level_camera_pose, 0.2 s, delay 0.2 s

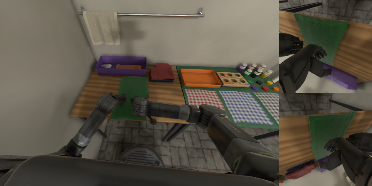R 28 528 358, 43 37 82, -66 75 1, 52, tips 15 13 124, 21 80 125, 3 80 125, -13 81 122, -27 82 110. L -160 529 375, -40 37 84, -66 -75 2, 52, tips 15 -13 124, 21 -80 125, 4 -80 125, -13 -81 122, -27 -83 109. Base. Head 5 52. Camera 1418, 0 80 60, 100 0 0
R507632339543537582434575501052t500500500i500500500m500500500r500500500l500500500 L460632344460537584434425502052t500500500i500500500m500500500r500500500l500500500 B500500500 E500500

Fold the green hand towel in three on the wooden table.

R508632347551548571422560516052 L461632352453548574421440489052
